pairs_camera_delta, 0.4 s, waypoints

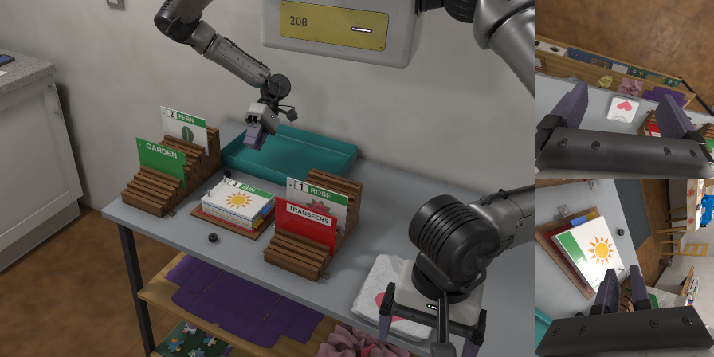R -41 -98 1437, -36 91 -22, -44 -37 -82, 18. L 206 207 674, 0 82 57, -92 -23 33, 94. Base. Camera 943, 0 -82 -57

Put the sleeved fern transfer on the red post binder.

R: position x=-63 y=-41 z=+31 rotation rx=+23.7 ry=+3.5 rz=-10.3 | L: position x=+0 y=+0 z=+0 | base forward=+0 left=+0 turn_left=+0.0
